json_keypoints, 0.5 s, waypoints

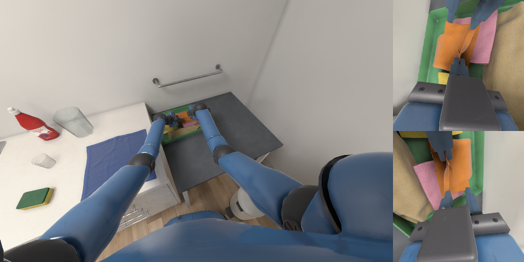R 790 -93 852, 60 18 -78, 76 19 62, 34. L 778 -2 822, 54 -47 -70, -84 -21 -51, 3. Base. Head -10 52. Camera 105 -13 1540, 60 -11 -79, -17 -98 0
{"right": {"points": [717.9, -114.3, 946.3, 769.0, -97.8, 835.6, 810.2, -87.5, 869.4]}, "left": {"points": [713.3, 54.7, 905.1, 768.5, -4.6, 815.9, 787.5, 0.1, 827.4]}, "base": [0.0, 0.0, 0.000], "head": [-0.176, 0.909]}

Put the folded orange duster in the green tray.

{"right": {"points": [716.8, -114.4, 945.8, 769.2, -97.8, 835.7, 809.9, -87.5, 870.0]}, "left": {"points": [716.3, 55.5, 907.7, 765.6, -4.9, 814.6, 797.0, 2.9, 833.7]}}
